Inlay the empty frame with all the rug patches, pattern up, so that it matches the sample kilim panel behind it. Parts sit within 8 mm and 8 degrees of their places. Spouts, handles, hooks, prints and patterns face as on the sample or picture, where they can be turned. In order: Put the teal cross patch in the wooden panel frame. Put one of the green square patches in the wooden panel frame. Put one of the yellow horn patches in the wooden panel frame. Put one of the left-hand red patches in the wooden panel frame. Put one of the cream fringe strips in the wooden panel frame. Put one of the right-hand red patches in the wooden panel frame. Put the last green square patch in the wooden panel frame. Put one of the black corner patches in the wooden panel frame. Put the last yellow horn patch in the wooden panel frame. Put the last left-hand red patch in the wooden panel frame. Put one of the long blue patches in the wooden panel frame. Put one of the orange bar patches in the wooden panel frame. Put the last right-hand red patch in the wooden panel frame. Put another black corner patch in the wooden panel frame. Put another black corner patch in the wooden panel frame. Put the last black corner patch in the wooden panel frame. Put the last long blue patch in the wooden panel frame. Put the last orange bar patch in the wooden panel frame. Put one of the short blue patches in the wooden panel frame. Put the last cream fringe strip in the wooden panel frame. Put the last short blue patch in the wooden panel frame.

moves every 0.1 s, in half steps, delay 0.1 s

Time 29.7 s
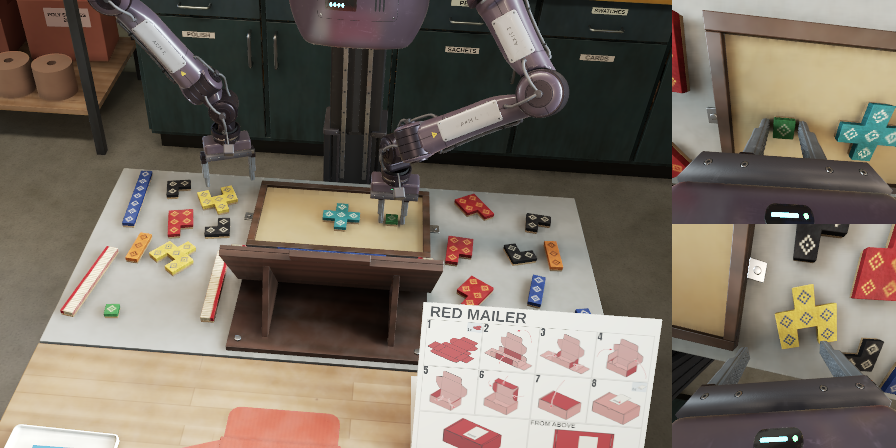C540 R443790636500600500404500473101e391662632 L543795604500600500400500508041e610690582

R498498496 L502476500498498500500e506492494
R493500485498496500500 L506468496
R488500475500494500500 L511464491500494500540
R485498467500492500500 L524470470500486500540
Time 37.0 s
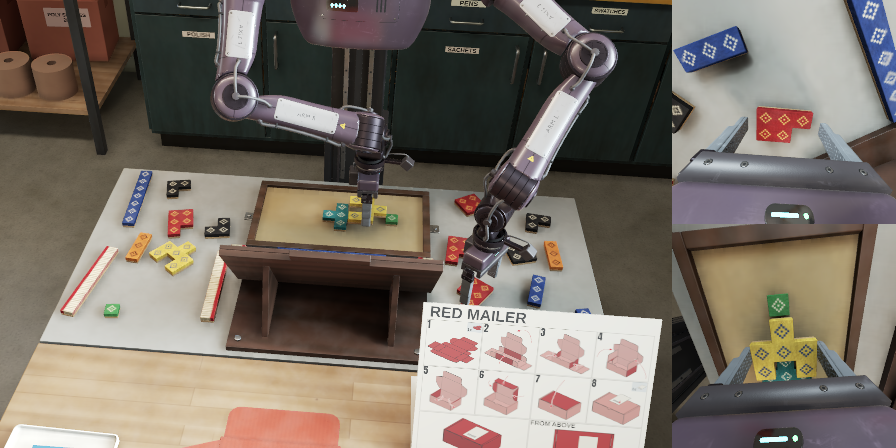C540 R528789605500600500492500400089e455702591 L587791544499600500435499424101e629673585

hold
hold
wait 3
R496498500
hold
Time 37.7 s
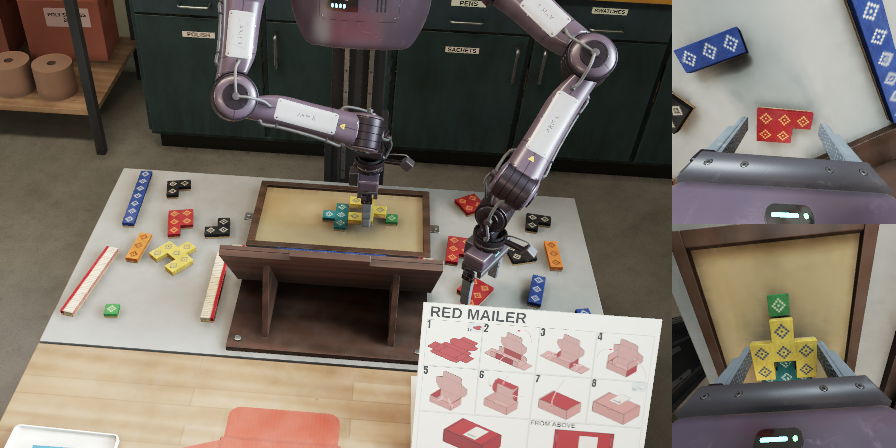C540 R528789605500600500492500400089e455702591 L587791544499600500435499424101e629673585

hold
hold
R496506502 L498502502500500498500
R496512502 L498506502
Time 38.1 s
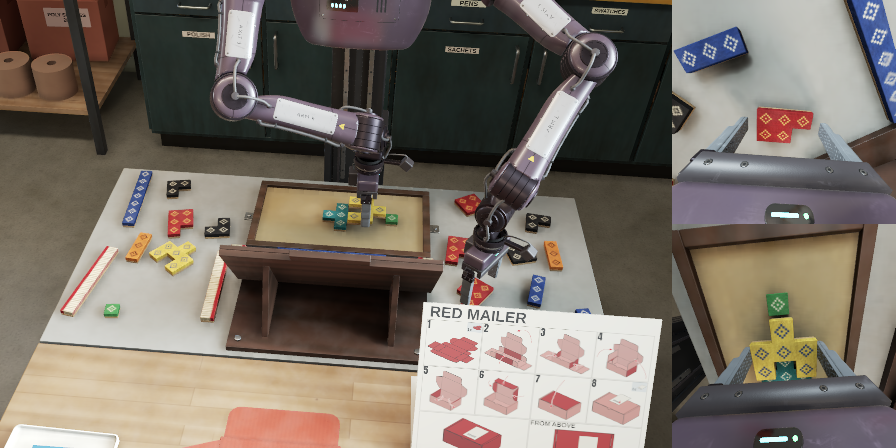C540 R527789605500600500492500400089e455702591 L587791544500600500435500424101e628674585

R496514502 L498508502
R496514502 L498510500
R498514502 L498518500e488520501
R498514502 L500522502e489526507
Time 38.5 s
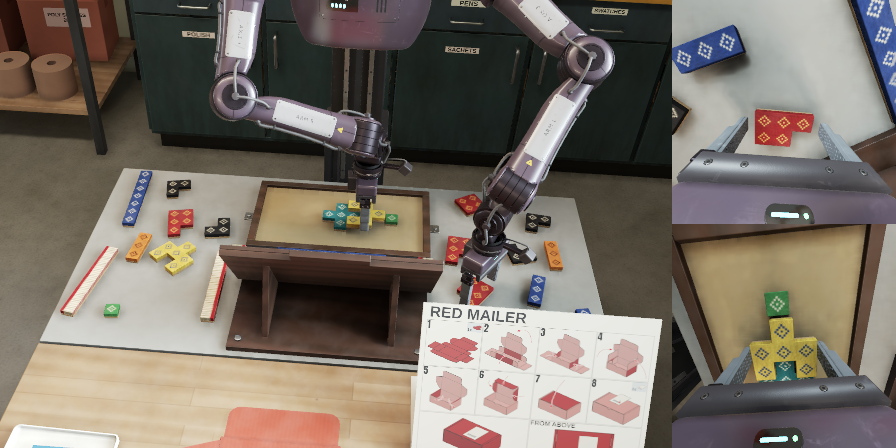C540 R527793605500600500492500400089e455702592 L587794543500600500435500424101e627676585

R500510504 L498520502500502500500e488522503
R500506504 L498516502
L498510502
R498500502500500500513 L498502502500500500484
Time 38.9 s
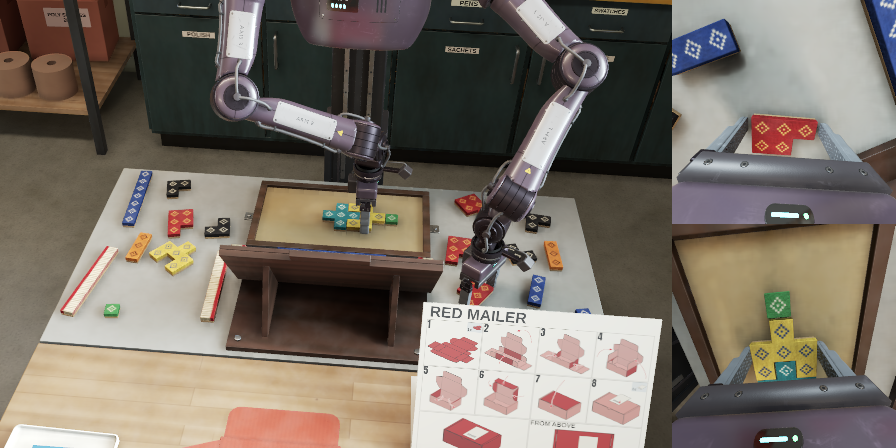C540 R527795606500600500492500400089e455702592 L587798543500600500435500424101e625679585

R498500502
hold
hold
hold
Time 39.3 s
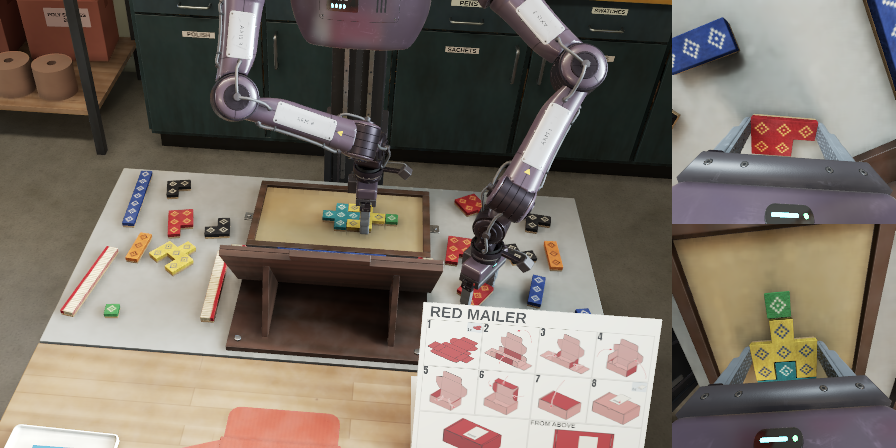C540 R527795606500600500492500400102e455702592 L587798543500600500435500424089e625679585

L498498502
R498498502 L498496502500500500495
R498488502 L498486502
R498476500 L498474502
R494466498500502500500 L496466506500502500500
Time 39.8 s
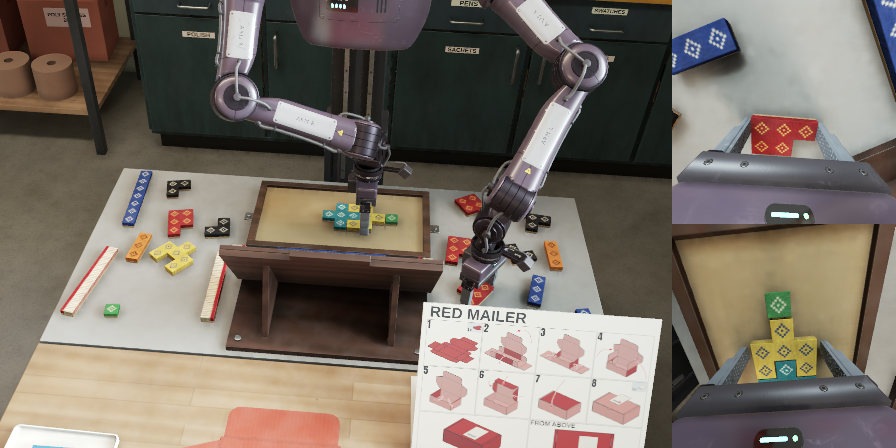C540 R527793606500600500492500400102e455702592 L587796543500600500435500424089e627678586

R484462495500508500460 L491462513500504498500
R458470481500520500460 L477462534500514498500
R435482467500534500460e434482497 L462466553500524500500
R414492455500546500500 L451474568500532500500
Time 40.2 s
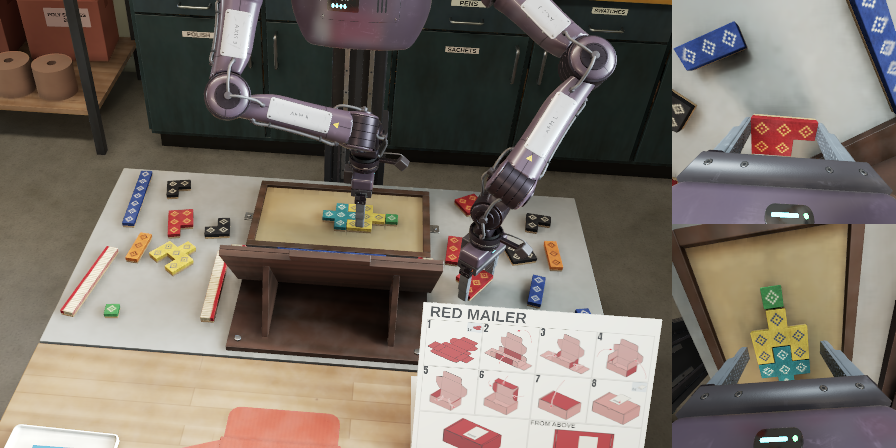C540 R521786602500600500481500402102e445700592 L584789548501600500429500430089e630675588

R402498450500550500460 L442478575500536500500
R398500448500552500460 L436482577500536500500
R399500446500554500470 L434488576502536500500e485510487
R401500446500554500500 L429494570502538500500
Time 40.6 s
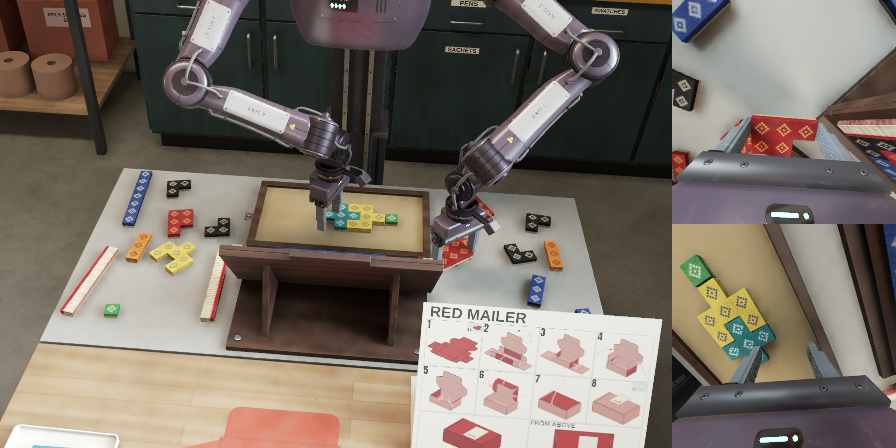C540 R500786591500600500445500417062e425693597 L571784565501600500413500451089e630676588

R401500446500554498500 L425496564500538500500
R399500446500554498500e438460527 L421498561500538500500
R398500448500554500500e448460522 L418500557500538500500
R399500446500552500500 L418500551500536500500
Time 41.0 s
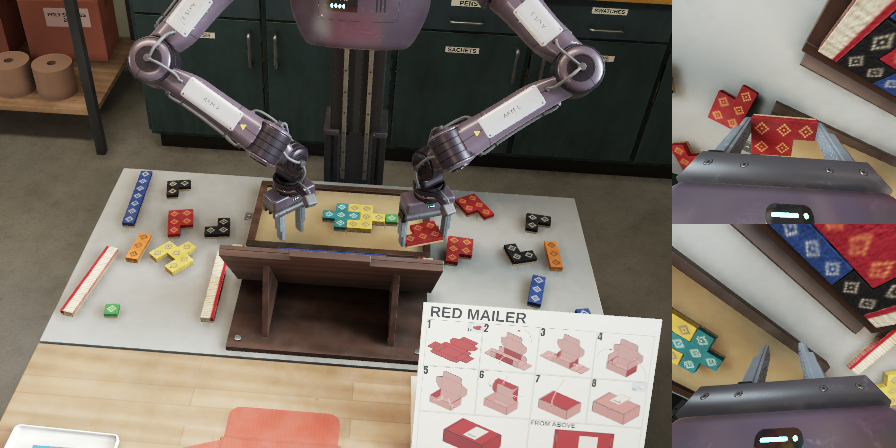C540 R477786578500600500415500447041e411685603 L554784578501600500402501479089e620683583

R401500446500552500500 L422500548500534500500
R402504448500552502500 L433506539500528500500e438528479
R406510449498550502500 L450512530500522502500e449520484
R422514458498542500500 L471514518500514502500
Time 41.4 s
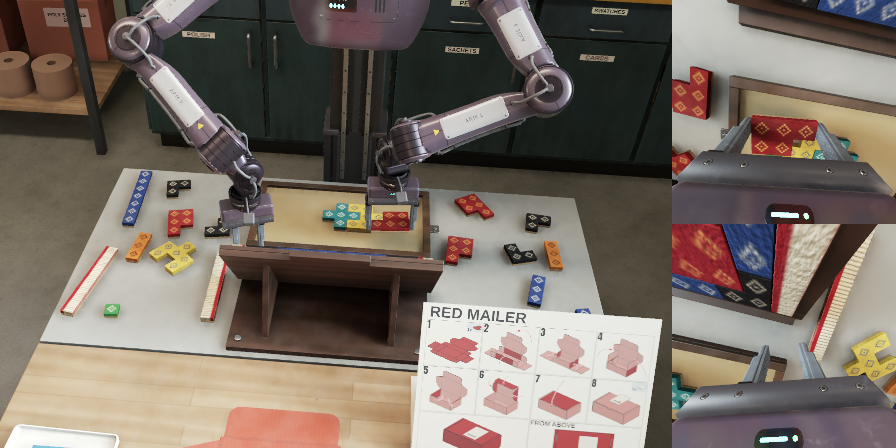C540 R455787566500600500401500484041e404679608 L538785588501600500400501503089e607690579

R443514470500532500500 L489514511500506500500
R467510483500520500500 L498512504500502500500
R487508493500508500500 L502510502
R498506498 L502506502
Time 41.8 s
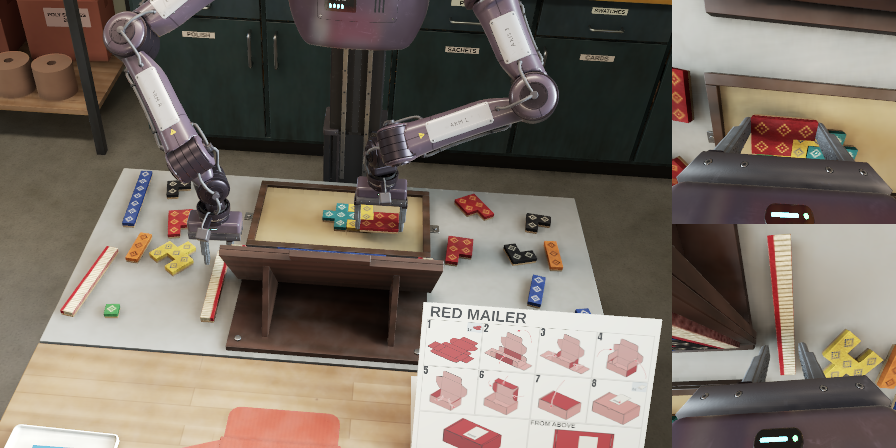C540 R444790560500600500400500506041e404679609 L535788589501600500400501508089e605691579

L502502502
R500500504
L502500502
hold
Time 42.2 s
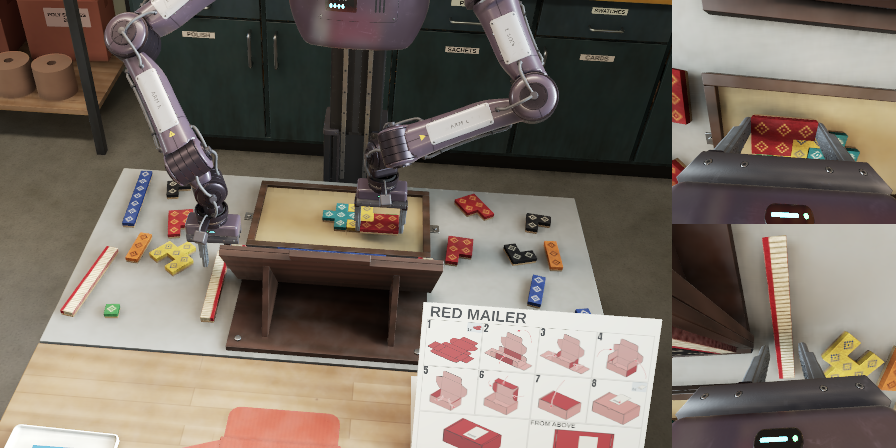C540 R443790560500600500400500506041e404680609 L535789589500600500400500508089e605691579

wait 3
R504498502
L504500500
R504498502
hold
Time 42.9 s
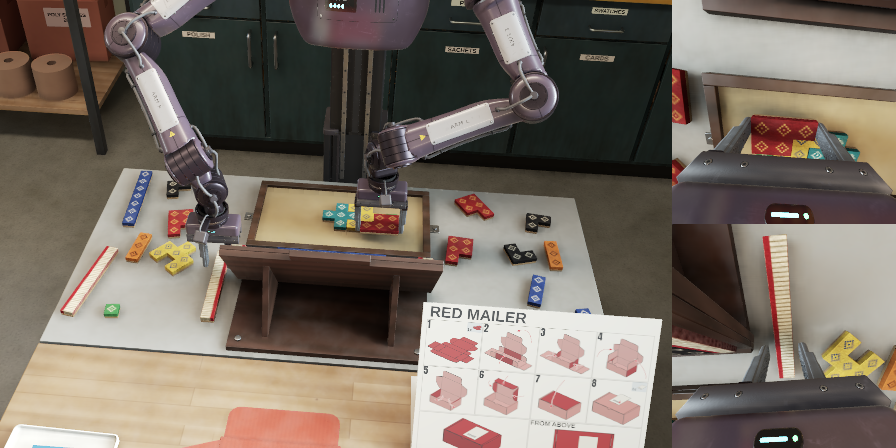C540 R444790560500600500400500506041e404680609 L535789589501600500400501508089e605691579

hold
hold
R502502500500502502500 L500506502
R502506498 L500512500
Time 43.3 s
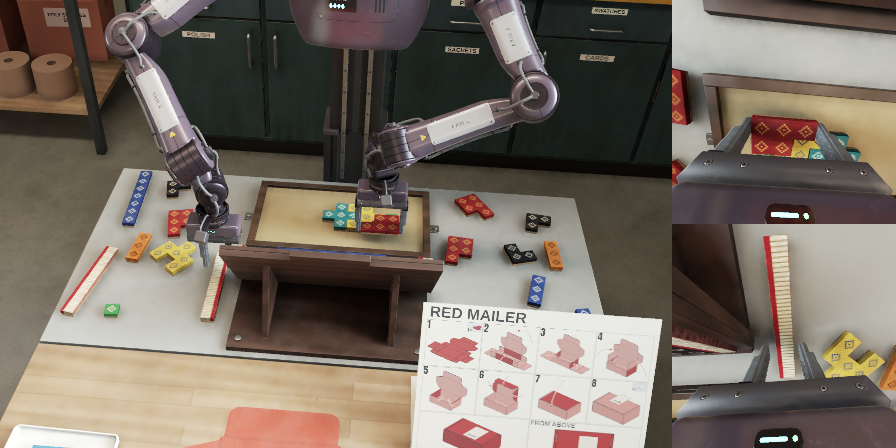C540 R444791559500600500400500506041e404680608 L535789589501600500400501508089e605692579

R502508498 L502514500
R502510498 L502512502
R500518498 L502514502
R500524500 L502514502
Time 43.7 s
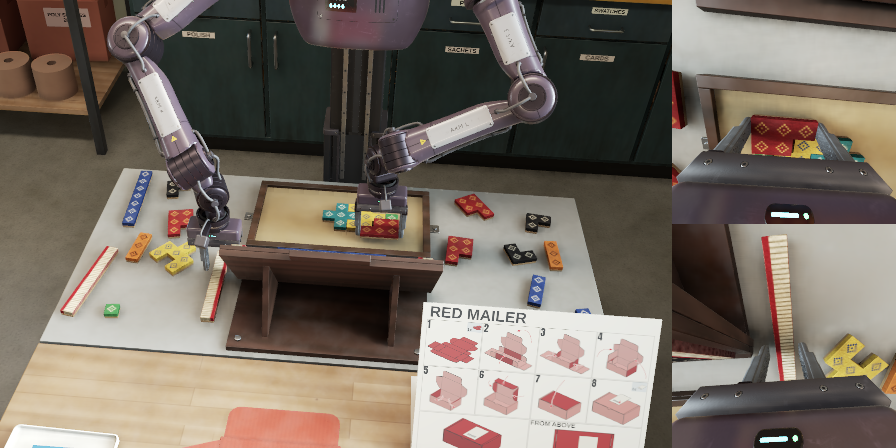C540 R444794559499600500400499507041e406682607 L535793589501600500400501508089e605692580

R502522500 L498512504
R502516500498500500500 L499508508
R500508500
R502502502500500500484 L500500502500502502513
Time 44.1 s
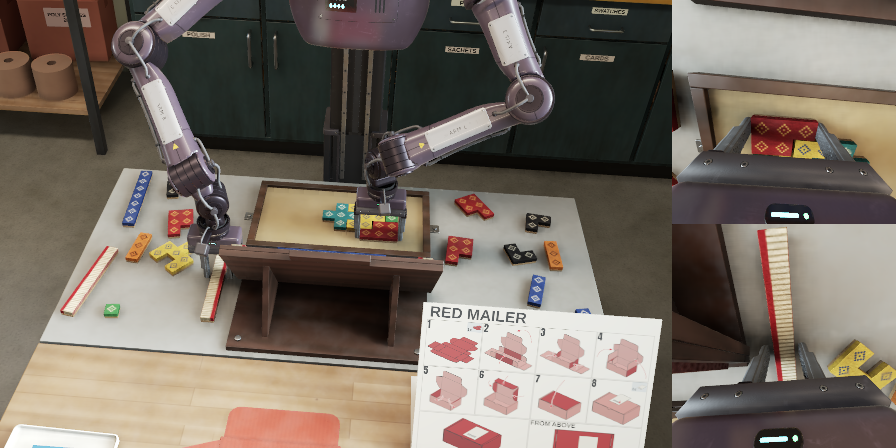C540 R444798558500600500400500507041e408683607 L535795590501600500400501508089e604693581

hold
R502498502 L502498502500500500500
hold
hold
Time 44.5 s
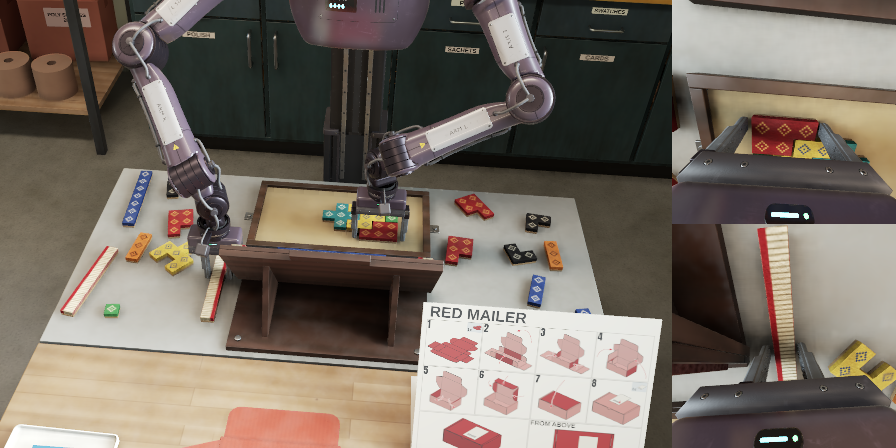C540 R444798558500600500400500507029e408684607 L535795590500600500400500508102e604693580

hold
L500498502
R498498502500500500494 L502488502
R494498502 L502476500
R482498503 L504468500500496500500
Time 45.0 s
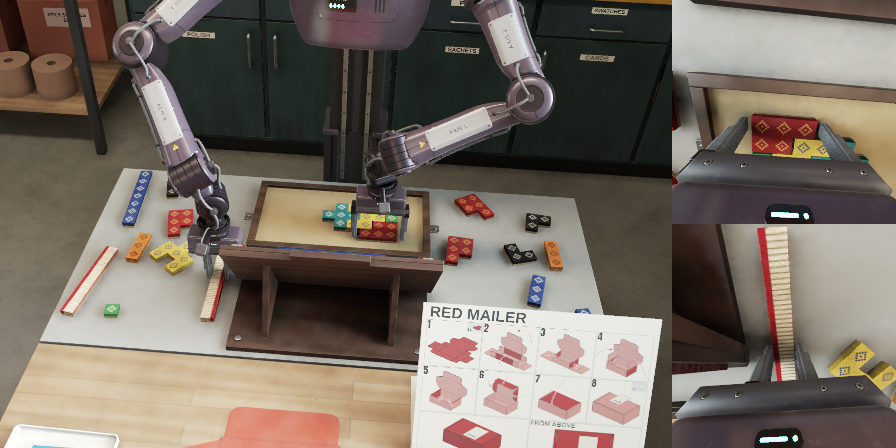C540 R443798558500600500400500507029e407683607 L535793590500600500400500508102e605692580

R472498504 L510464501500492500500e512486495
R470498504 L522470498500482500500
R474498504 L534480495500468500500
R484498503 L546492494500458500500
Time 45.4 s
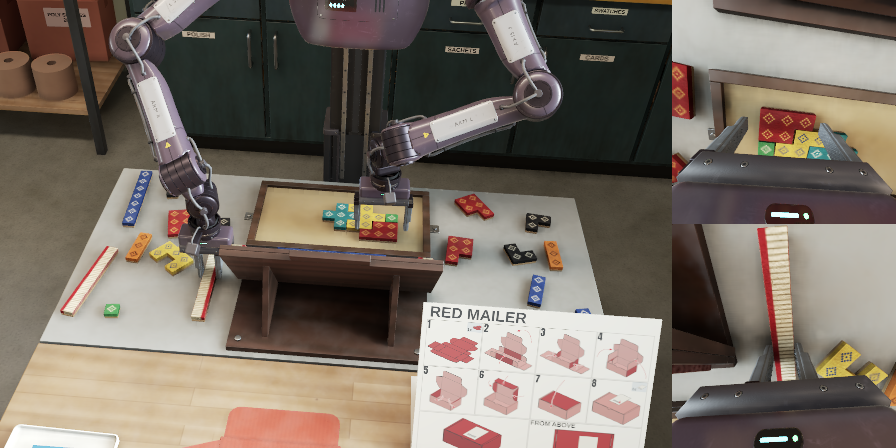C540 R437798559500600500400500507029e405682609 L538786589500600500400500497102e610690581

R494498502500500500512 L552498492500452500500e554498544
L556500492500450500500e555504560
L556500492500450500500e551500562
L554500492498450500500e547496560
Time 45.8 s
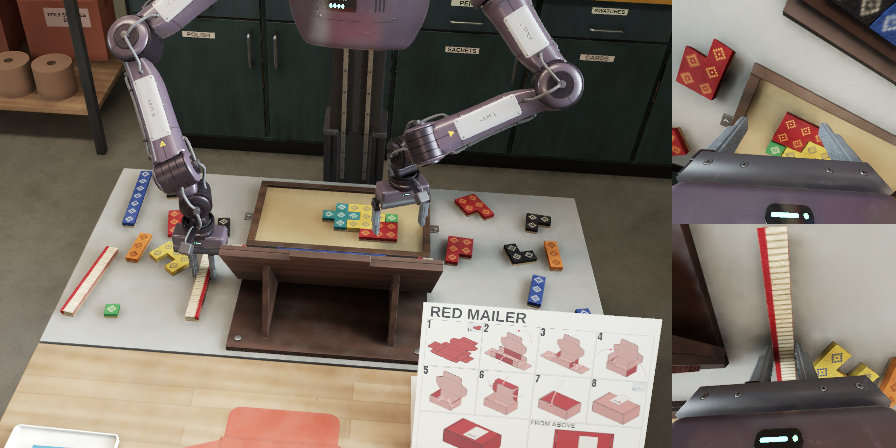C540 R436798559500600500400500507040e405681609 L549786587500600500408500461102e622689593

L554500492498450500500e541496561
L552500492500450500500e534502574
R500496500 L552500492500450500500e523512592
R502486502 L552500492500450500500e514518603
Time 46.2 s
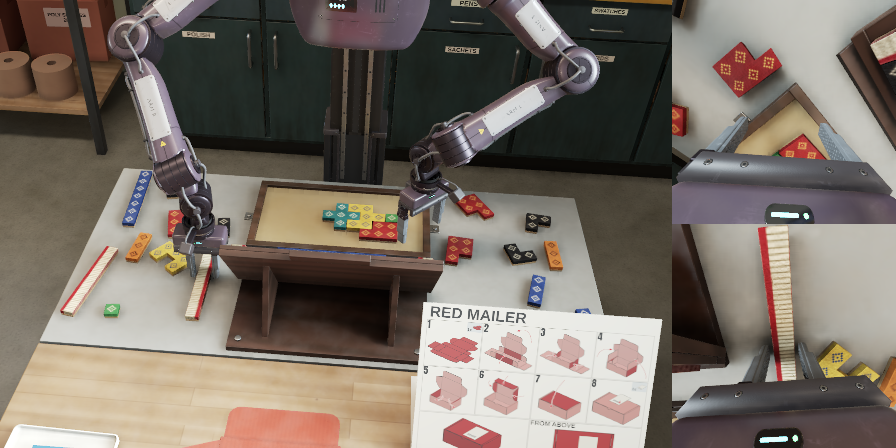C540 R436798559500600500400500507041e405681609 L560785585500600500429500429102e630690610

R500474502 L554500492500450500500e502520604
R500466496 L553504490498452500500e492518595
R499464488 L551510490498454498500e484518582
R498470474 L546514492500460498500e483514560
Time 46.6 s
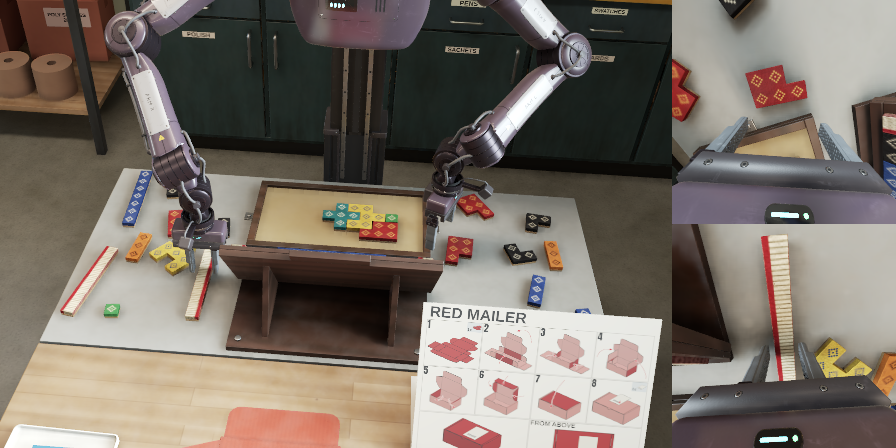C540 R436792558500600500400500507041e403678609 L572786583500600500460500408102e629694631

R499482464 L534516493500468500500e483510541
R500496470 L520514494498482500500e486508525
R499504486 L510510499498492498500e489508515
R500506498 L502504502e489508511
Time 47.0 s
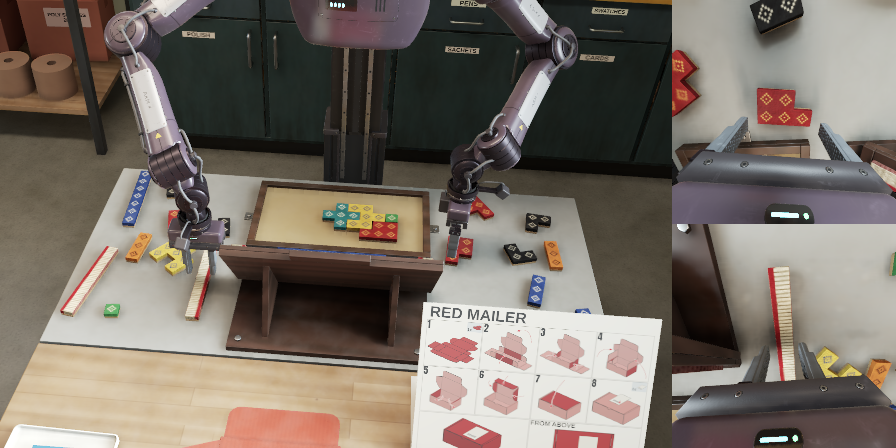C540 R436790552500600500400500507041e405679606 L579790581500600500480500402102e626695638

L498502504500500500500e489508509
Le492506505
hold
R500500500 L502500500
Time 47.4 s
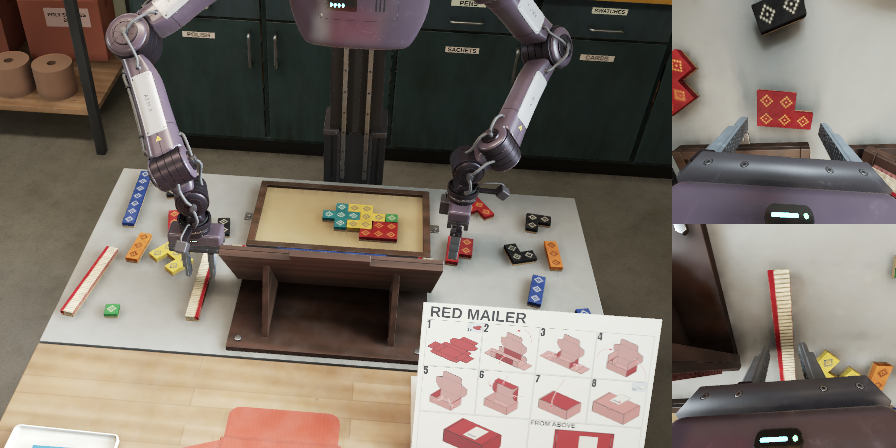C540 R436790552500600500400500507041e405679606 L578790581500600500480500402102e625696640

hold
hold
R500506502
R498516502498502500500
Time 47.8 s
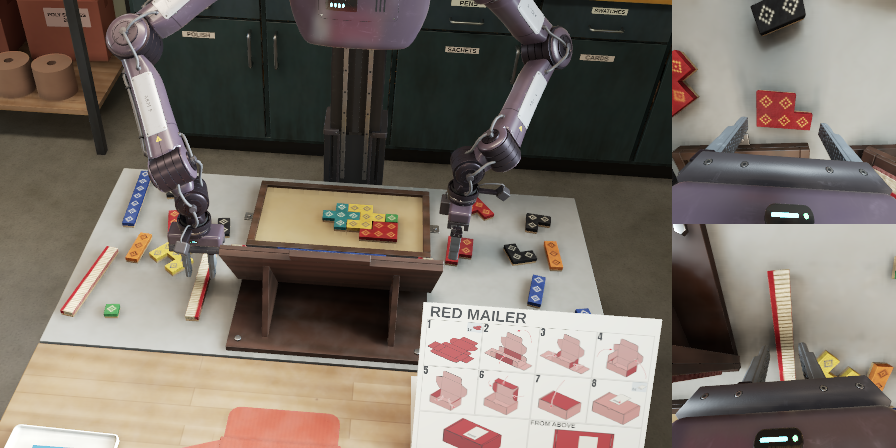C540 R435791551500600500400500507041e406679606 L579790581500600500480500402102e625696639

R498522502
R500524504
R502522502
R500516502
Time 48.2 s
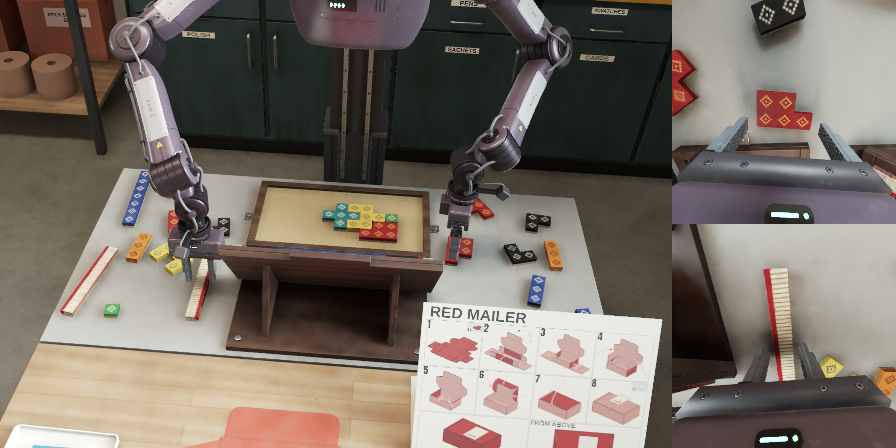C540 R435796552500600500400500507041e407682605 L579790581500600500480500402102e625696639

R500508502
R502504502
hold
hold
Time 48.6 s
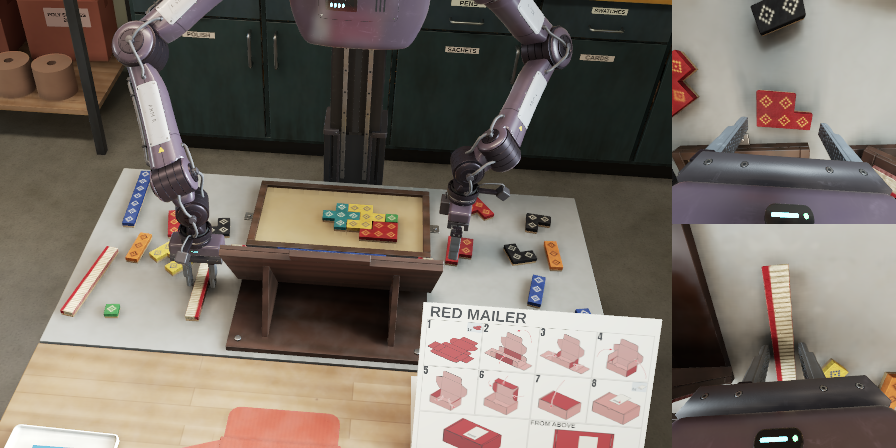C540 R435798551500600499400500507041e408683605 L579790581500600500480500402102e625696639

R498498502500500500484
hold
R500498502
hold
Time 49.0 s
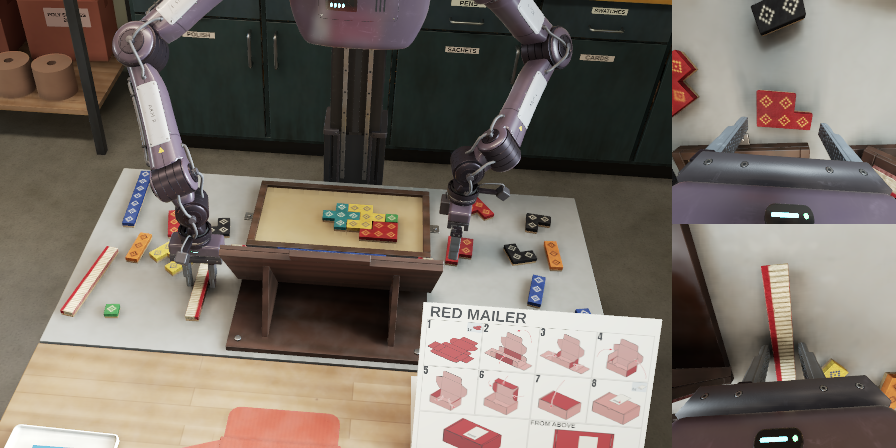C540 R435798552500600500400500507030e408683605 L579790581500600500480500402102e625696639

hold
hold
R500496502
R500482502500500500495
R500464502e486480497
